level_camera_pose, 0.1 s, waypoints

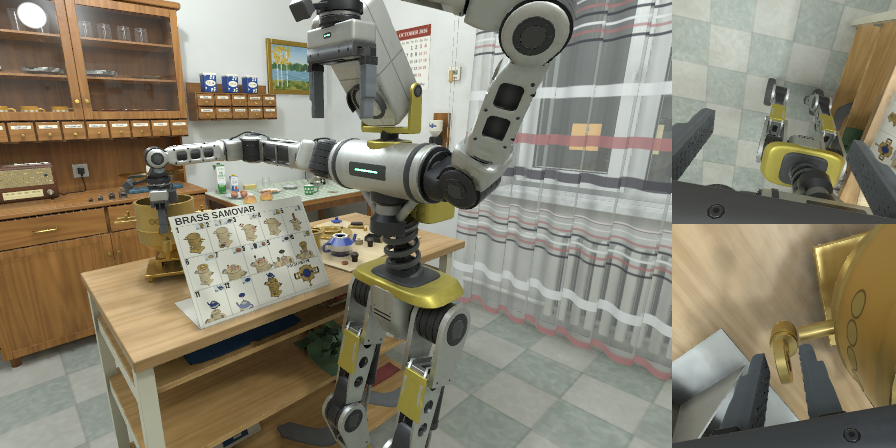R -518 327 1146, 0 100 -1, -33 0 94, 26. L 7 -4 653, 0 100 0, -63 0 78, 110. Base. Camera 524, 0 27 96, 100 1 0
R371582537500600499467500594026 L502499413500600500437500578110 B500500500

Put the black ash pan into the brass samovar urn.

R371578537500600499466500594026
